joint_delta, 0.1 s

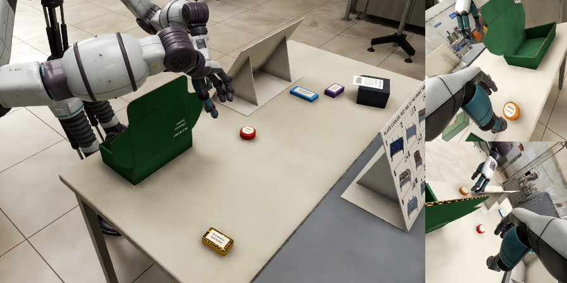R joints 45 63 -40 105 88 -57 -61, 651 -325 1036, 37 -5 -93, 18 98 2, 63, tips 21 17 153, 29 100 155, 6 101 154. L joints 27 28 -37 118 44 -77 -11, 513 8 912, 1 0 -100, -50 87 -1, 78, tips 21 -9 154, 30 -107 155, 6 -108 154. Torso joints 569. Base. Camera 818 -1195 1618, -16 76 -63, 98 21 0

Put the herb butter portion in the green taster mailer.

R495505509439527491457504t500497500i500501500m500500500 L500500500500501500499502t500501500i500499500m500500500 B500500500
